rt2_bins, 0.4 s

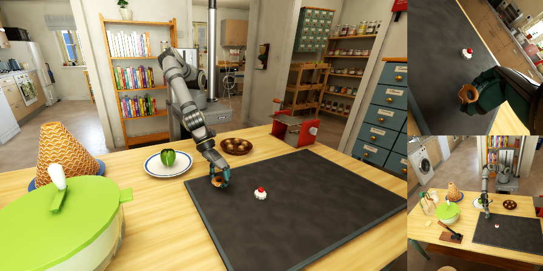R 591 -119 43, 0 0 -100, 94 33 0, 37, tips 12 10 105, 18 60 105, 3 59 105. Base. Camera 1023 -360 433, -84 36 -41, 39 92 -1

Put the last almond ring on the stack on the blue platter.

0 104 87 159 128 128 94 184 128 128 128 128 128 128 128 128 128 128 128 128
